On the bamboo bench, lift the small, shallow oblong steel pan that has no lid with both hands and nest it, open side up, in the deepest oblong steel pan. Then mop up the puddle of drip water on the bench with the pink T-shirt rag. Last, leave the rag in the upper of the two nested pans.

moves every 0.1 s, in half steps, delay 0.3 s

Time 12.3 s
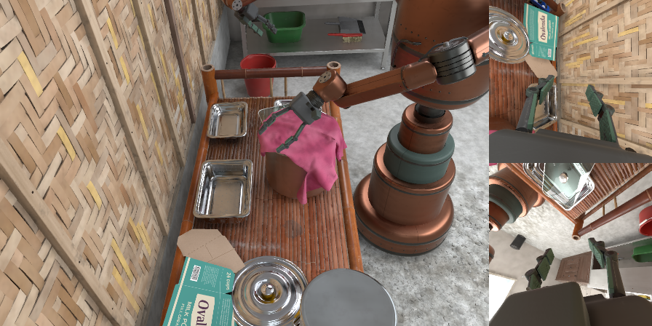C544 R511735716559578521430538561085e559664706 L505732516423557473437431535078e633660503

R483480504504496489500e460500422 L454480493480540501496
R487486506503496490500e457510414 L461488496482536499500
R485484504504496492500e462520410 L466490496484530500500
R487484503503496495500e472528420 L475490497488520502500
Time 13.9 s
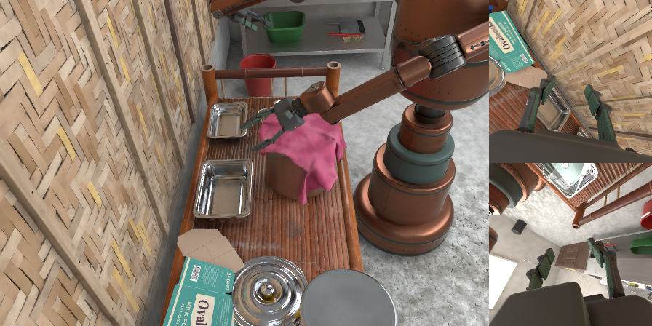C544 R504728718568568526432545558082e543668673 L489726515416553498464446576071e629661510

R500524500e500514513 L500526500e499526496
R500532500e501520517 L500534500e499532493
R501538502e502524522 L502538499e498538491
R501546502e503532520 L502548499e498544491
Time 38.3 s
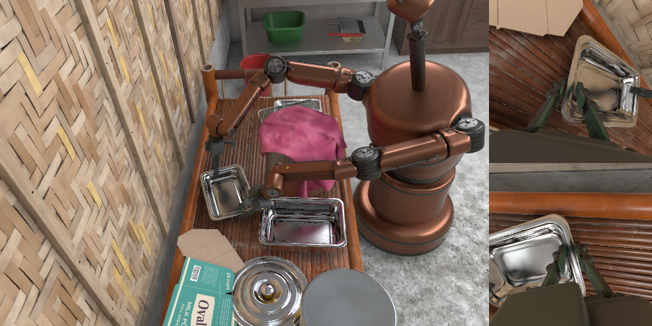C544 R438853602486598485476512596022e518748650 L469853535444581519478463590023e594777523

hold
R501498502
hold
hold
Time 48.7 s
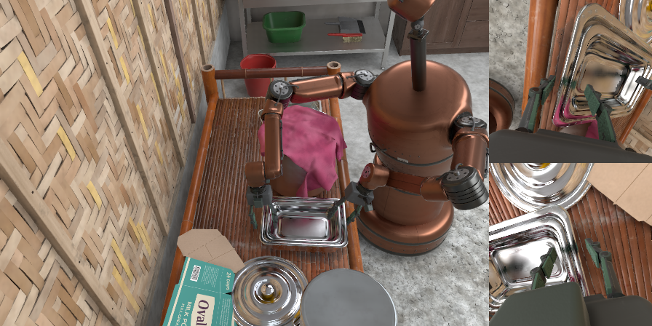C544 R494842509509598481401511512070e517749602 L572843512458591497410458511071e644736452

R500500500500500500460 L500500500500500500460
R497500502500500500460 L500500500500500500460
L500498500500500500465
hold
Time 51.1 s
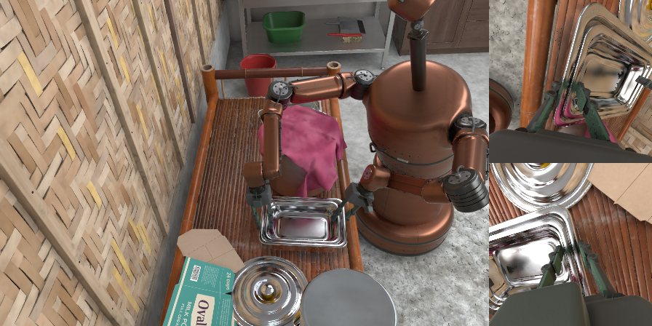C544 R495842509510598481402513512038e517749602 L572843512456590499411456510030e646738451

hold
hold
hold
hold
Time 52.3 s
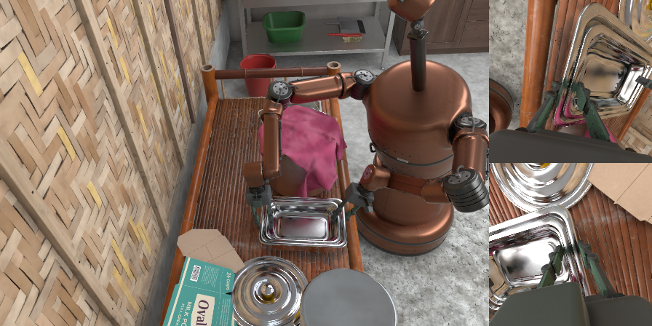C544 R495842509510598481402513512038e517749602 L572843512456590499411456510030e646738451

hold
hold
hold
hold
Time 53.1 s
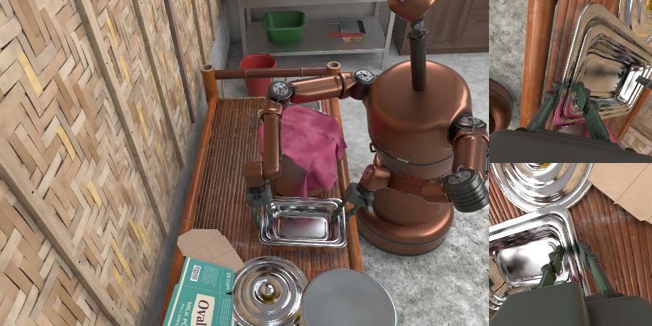C544 R495842509510598481402513512038e517749602 L572843512456590499411456510030e646738451

hold
hold
hold
hold
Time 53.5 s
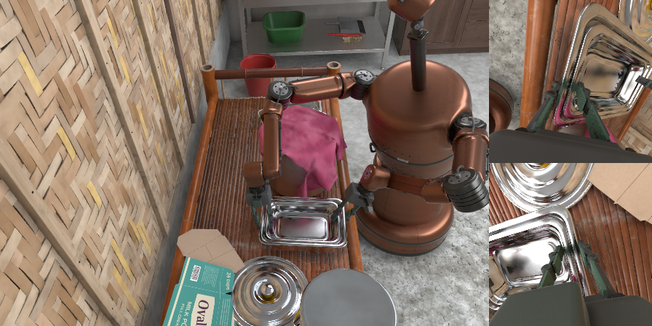C544 R495842509510598481402513512038e517749602 L572843512456590499411456510030e646738451

hold
hold
hold
hold
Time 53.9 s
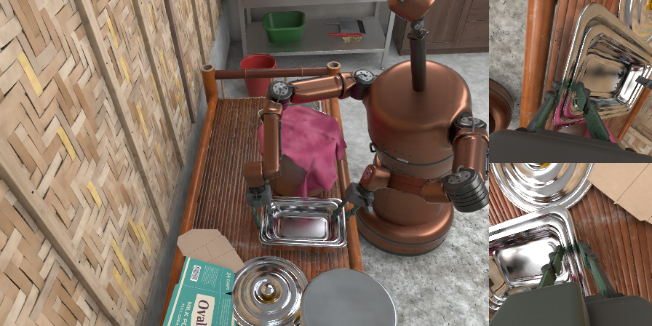C544 R495842509510598481402513512038e517749602 L572843512456590499411456510030e646738451

hold
hold
hold
hold
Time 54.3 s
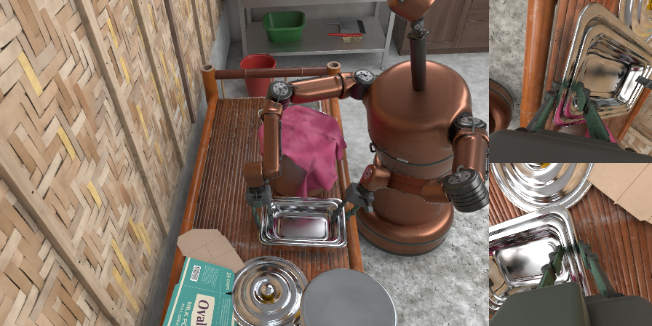C544 R495842509510598481402513512038e517749602 L572843512456590499411456510030e646738451

hold
hold
hold
hold
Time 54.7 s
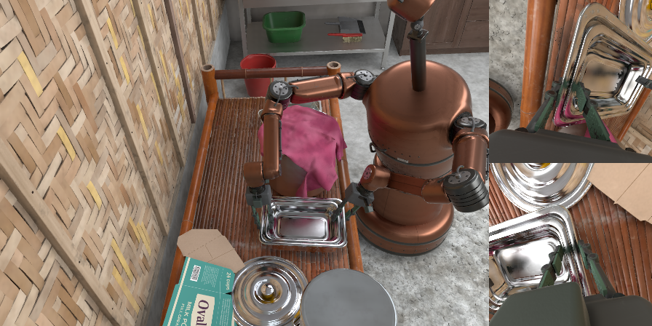C544 R495842509510598481402513512038e517749602 L572843512456590499411456510030e646738451

hold
hold
hold
hold
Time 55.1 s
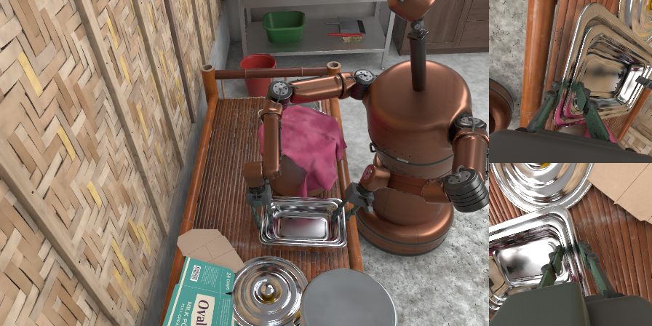C544 R495842509510598481402513512038e517749602 L572843512456590499411456510030e646738451

hold
hold
hold
hold
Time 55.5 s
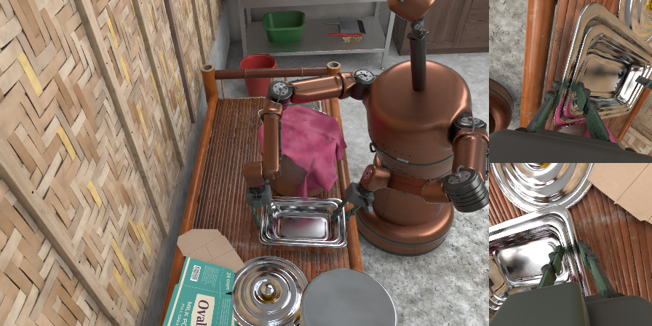C544 R495842509510598481402513512038e517749602 L572843512456590499411456510030e646738451

hold
hold
hold
hold
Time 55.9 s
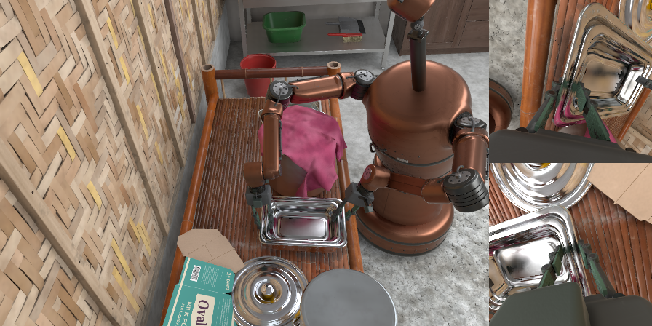C544 R495842509510598481402513512038e517749602 L572843512456590499411456510030e646738451

hold
R494500505501500504500 L497498500496502495500
R487500510501502504500 L492498499
R475500517501504504500 L480498501496506495500
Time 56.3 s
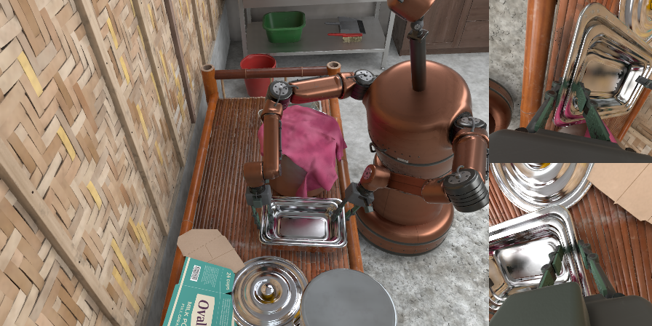C544 R495842509510598481402513512038e517749602 L572843512456590499411456510030e646738451

R465500523501506504500 L467498501496508495500
R451500531501510504500 L454498501496512495500
R440500537501512504500 L443498499495514497500
R434500545501514504500e494498525 L434498501495516497500
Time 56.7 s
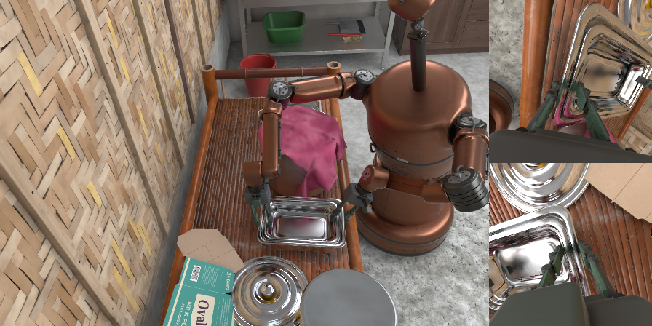C544 R493842510510598481402513514038e517749603 L570843512456590500411456512030e645737451

R427500550501516504500e496498527 L427500502495516497500
R427498553502518506500e497496528 L426500503493516498500
R427496556502518506500e497496525 L425500506492516499500
R431496560502518506500e497496528 L428500509490516500500
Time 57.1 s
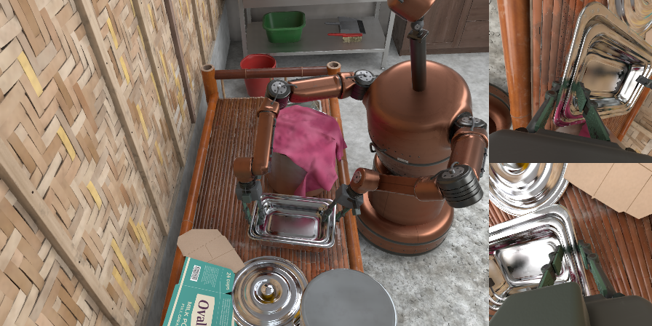C544 R483842517509597479404514522038e516751607 L560843512457590504412457520029e640736454

R433496561502518506500e497496528 L429500510490516500500
R436498564503518508500e495496529 L429500510487516500500
R437498565505518506500e497500528 L430502512486514501500
R438498567505520506500e498496527 L429502513484512502500
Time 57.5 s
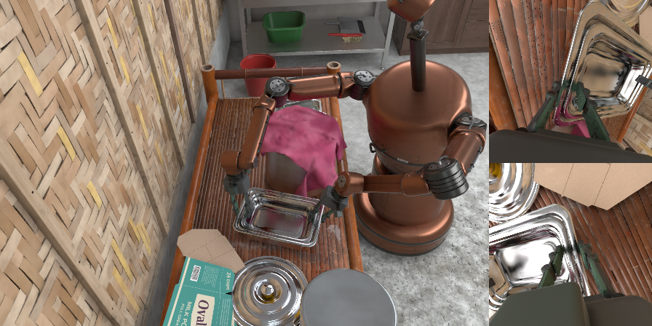C544 R470842527507597478407514534038e515751612 L546843513457590509415456530028e632733461

R440498569504520505500 L429502513484512505500
R440498569504520505500 L427502515481510508500
R442500569505522503500 L428504512479510509500
R448502572507524505500 L426506510476508512500
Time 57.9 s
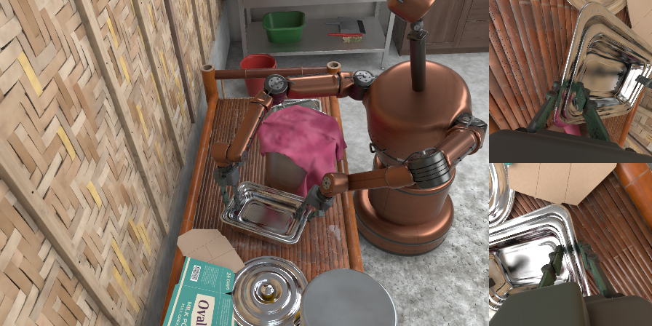C544 R459842539504597477412514545038e514752618 L532843516458590513420456541028e622731470

R453506576508526504500 L429508510477508513500e458526544
R465514579508526501500e501492530 L438512511479506512500
R478520581509530498500 L443516509480508513500
R492526586509534498500 L449520507483508514500
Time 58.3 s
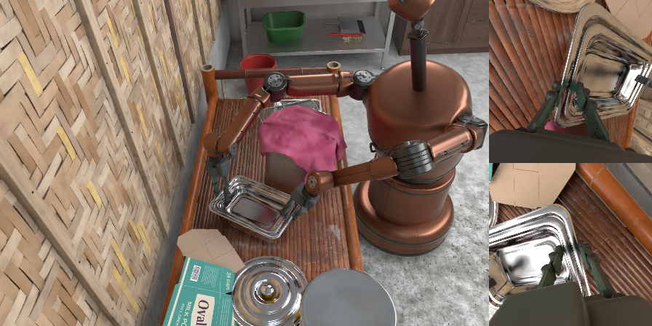C544 R448840552500597475418515556038e514752624 L518842520455589512428456553028e613731481

R500532590509536498500 L451524506484508515500
R504534592508538497500 L449530510485506517500
R505534593508540497500 L449534513488502517500
R507534592510542497500e512484554 L447538514491500520500
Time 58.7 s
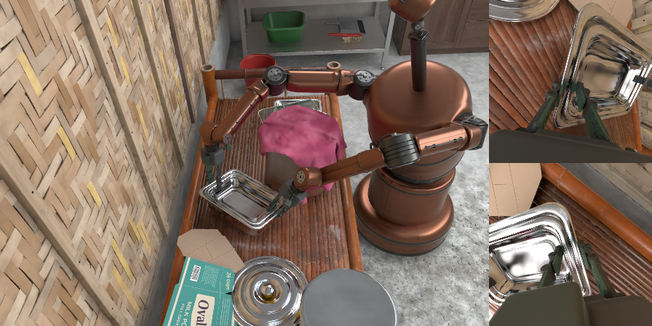C544 R441837567495597475428513568040e515750632 L504840524449585510441457568028e606732491

R507534589510540497500e513484548 L445542511493498523500
R512538585512542496500e514484543 L441546506496496524500
R514538578512542496500 L436550500502496524500
R516538569511544494500 L433554492507496522500
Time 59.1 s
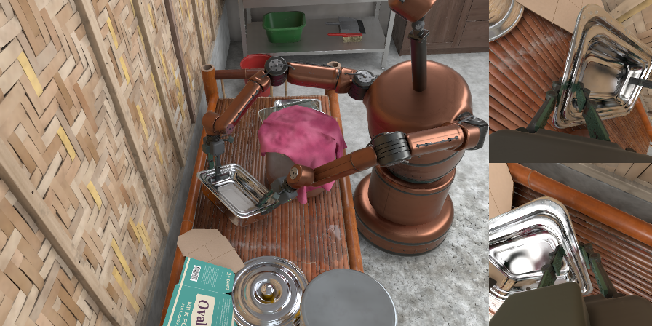C544 R440837583490596475444516581038e517747646 L492838528440580510460459582028e602736497

R519540559511544494500 L426558485511496520500
R522540547511544494500 L426560477515496516500
R534540529511542491500 L434564463517498515500
R540542496513538490500 L443566435513498513500
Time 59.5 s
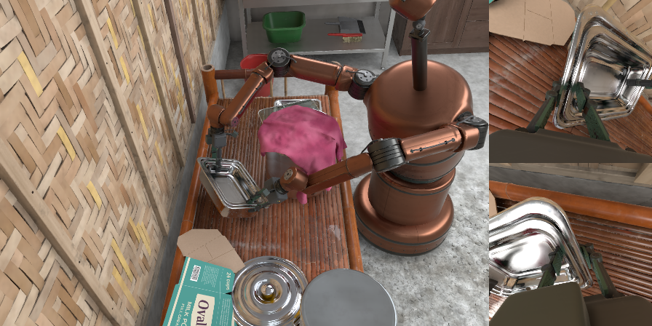C544 R442837595485596477464516592039e521743656 L480837531432571516483463591029e599745499

R536542474511534491500 L442568418502508519500
R530542471511528491500 L452570423486514521500
R528540470508520491500 L470568434491506517500e514642479
R516542482 L480568452496498514500e515610478
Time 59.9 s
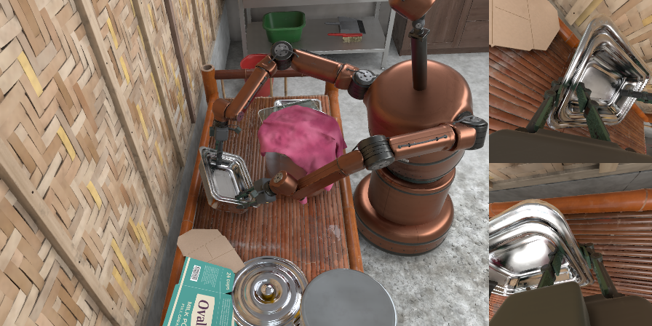C544 R443837606481596480485517597040e525741665 L469836536430566527488452587034e594753511

L481568454e513588482
R515542483 Le512582486
hold
hold
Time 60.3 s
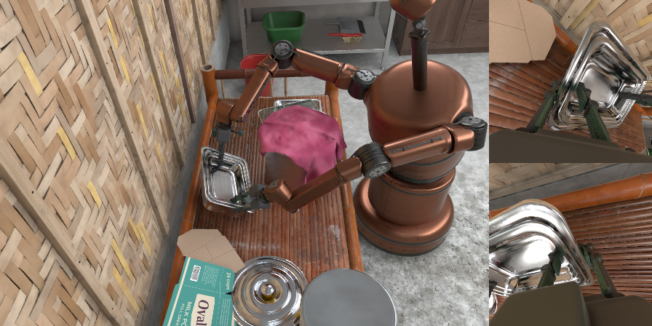C544 R446837604479596482495517598039e525740666 L464836532430564532498453588032e594764513

R496508498500500500500 L496508498500500500500
R496508501 L496508501e500502503
L498510497497502502500e501506502
L506524475e510550477
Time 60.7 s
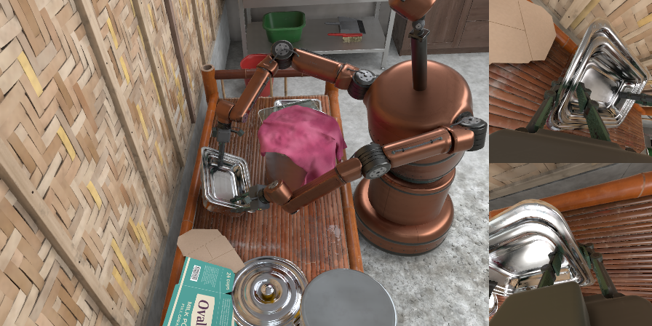C544 R446837604479596482495517598039e525740666 L464836532430564532498453588032e594765513

R511506468508506497500 L508534465e510558471
R504508476 L504524476
hold
R500508497 L498508497
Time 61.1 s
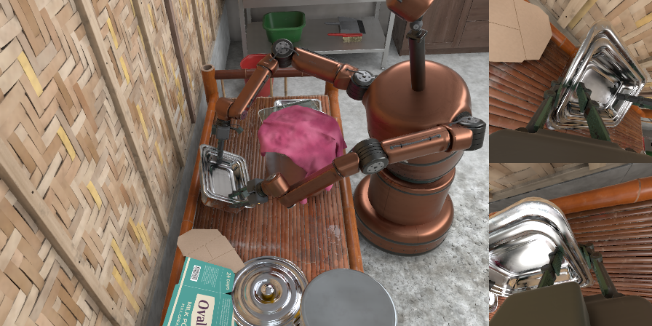C544 R445837607478595479493520598039e527740669 L463834535431565531496454589033e593762514

R501508502 L497508500e504518492
R501508502 Le504516492
R502508499 L499508498e500502497
Le500498500
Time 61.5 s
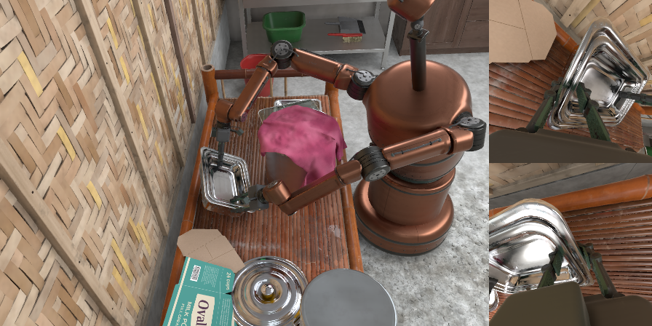C544 R445837604480596480492519598038e526740667 L464836532432565533498453588032e595766512

hold
R500508500 L497508500
hold
hold
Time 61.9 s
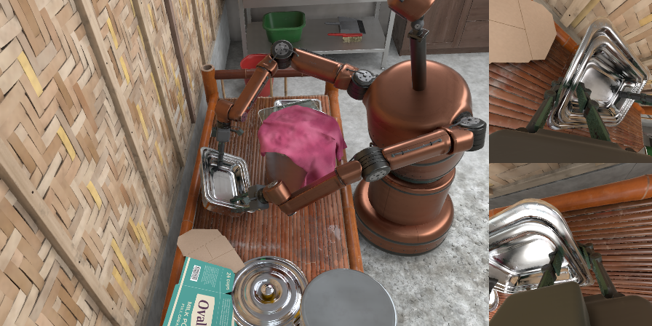C544 R445837604480596479492519598038e526740667 L464836532432565533498453588032e595766512

hold
hold
hold
hold
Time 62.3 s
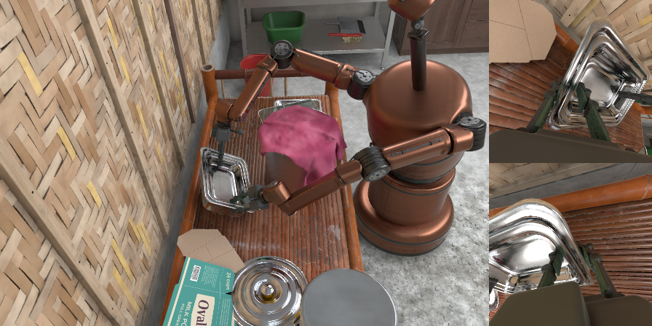C544 R445837604480596479492519598038e526740667 L464836532432565533498453588032e595766512

hold
hold
hold
hold
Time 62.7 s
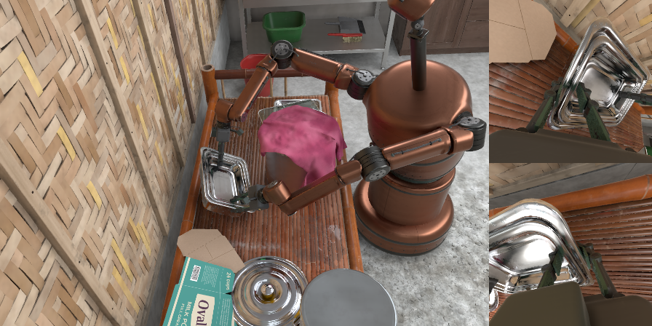C544 R445837604480596479492519598038e526740667 L464836532432565533498453588032e595767512

hold
hold
hold
hold
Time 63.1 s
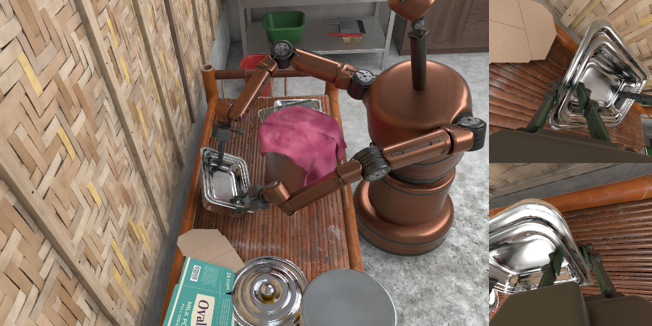C544 R445837604480596479492519598038e526740667 L464836532432565533498453588032e595767512

hold
hold
hold
hold
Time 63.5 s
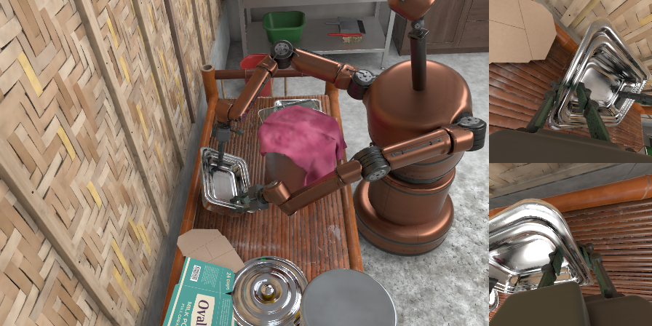C544 R445837604480596479492519598038e526740667 L464836532432565533498453588032e595767512

hold
hold
hold
hold
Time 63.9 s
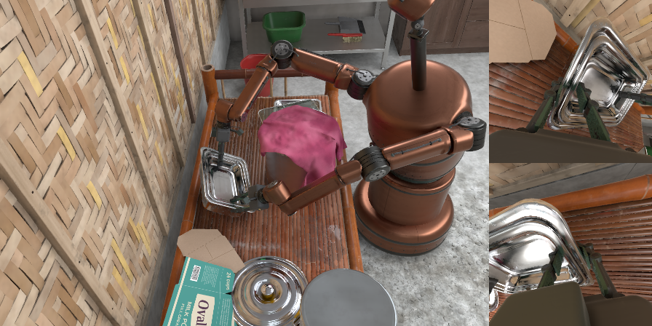C544 R445837604480596479492519598038e526740667 L464836532432565533498453588032e595767512

hold
hold
hold
hold
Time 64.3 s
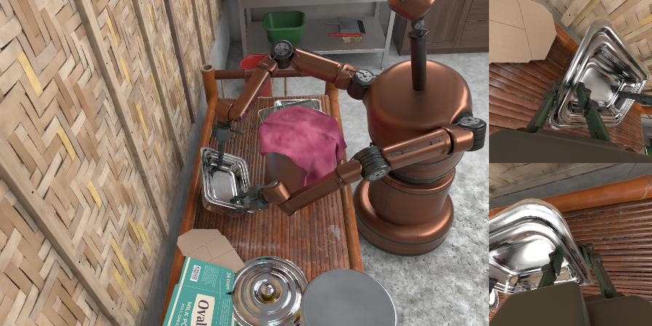C544 R445837604480596479492519598038e526740667 L464836532432565533498453588032e595767512

hold
hold
hold
hold
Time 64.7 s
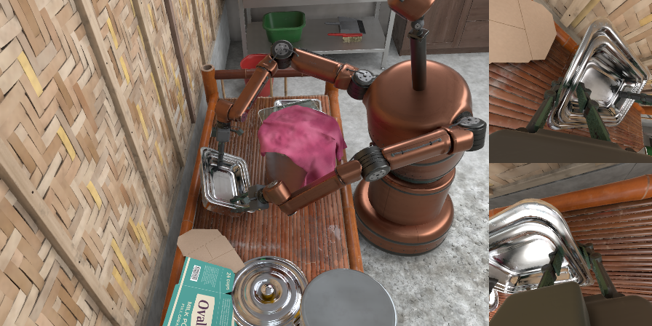C544 R445837604480596479492519598038e526740667 L464836532432565533498453588032e595767512

hold
hold
hold
hold
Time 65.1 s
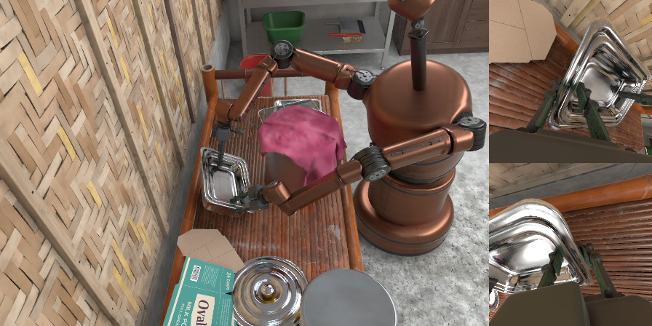C544 R445837604480596479492519598038e526740667 L464836532432565533498453588032e595767512

hold
hold
hold
hold
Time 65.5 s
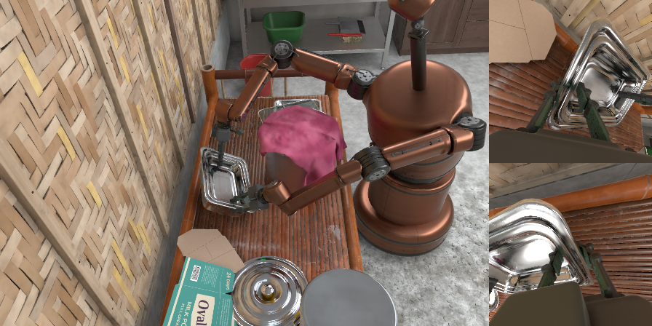C544 R445837604480596479492519598038e526740667 L464836532432565533498453588032e595767512

hold
hold
hold
hold
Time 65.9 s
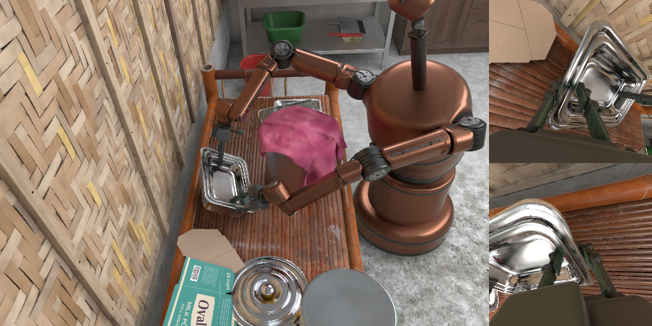C544 R445837604480596479492519598038e526740667 L464836532432565533498453588032e595767512

hold
hold
hold
hold
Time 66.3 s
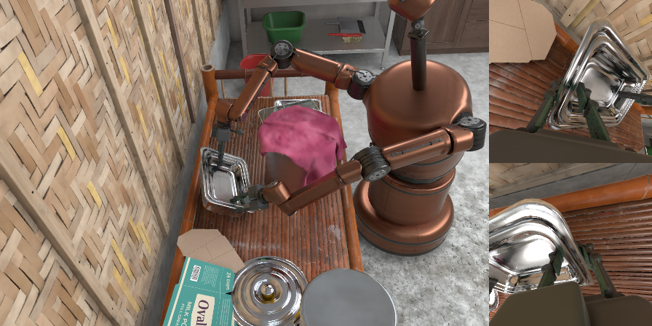C544 R445837604480596479492519598038e526740667 L464836532432565533498453588032e595767512

hold
hold
hold
hold
